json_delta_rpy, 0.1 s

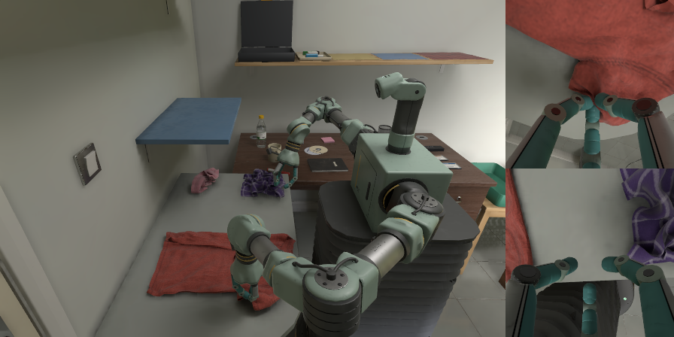R 357 -259 890, 30 30 -91, -64 -64 -42, 35, tips 0 -26 146, 22 13 146, -22 13 147. L 461 254 828, 0 0 -100, -52 -86 0, 1, tips 0 16 144, 4 0 147, -6 1 147. Base. Camera 407 808 1543, 6 -88 -48, -100 -5 -2

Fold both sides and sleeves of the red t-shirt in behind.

{"left": {"position": {"x": 0.3, "y": -6.6, "z": 7.4}, "rotation": {"roll": 0.0, "pitch": 0.0, "yaw": 2.3}, "grip": 0.19}}
